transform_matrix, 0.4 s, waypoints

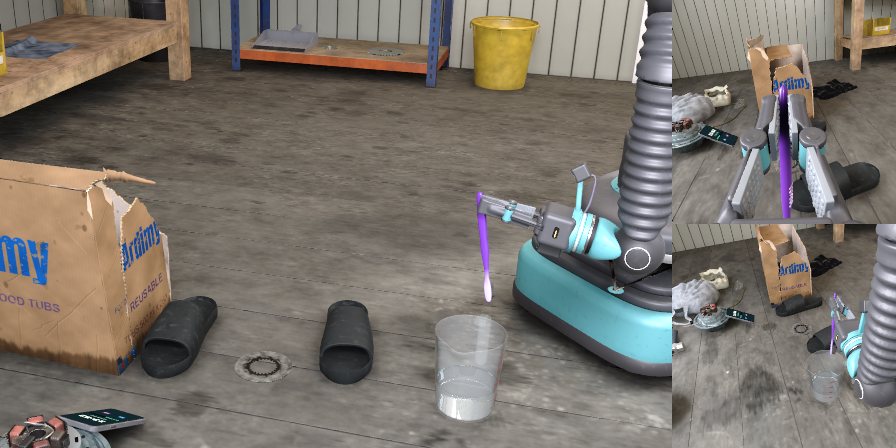R 528 56 363, 66 -74 16, -74 -67 -8, 6. Camera 1367 1017 856, -46 -80 -39, -87 50 2
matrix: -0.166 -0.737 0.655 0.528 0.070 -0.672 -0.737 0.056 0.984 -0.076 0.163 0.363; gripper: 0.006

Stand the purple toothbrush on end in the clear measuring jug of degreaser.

matrix: -0.283 -0.761 0.584 0.502 0.259 -0.647 -0.718 0.099 0.924 -0.052 0.380 0.343; gripper: 0.000
